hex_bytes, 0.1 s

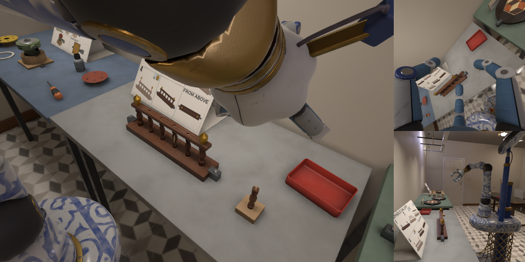R 108 164 262, 49 62 61, -25 77 -59, 70, tips 0 -49 147, 35 20 147, -35 20 147. Base. Camera 616, 2 64 77, 100 -3 0

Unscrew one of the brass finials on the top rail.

77F78D8ED7607298D1A748008468007DA7EB8018247EB801800800800
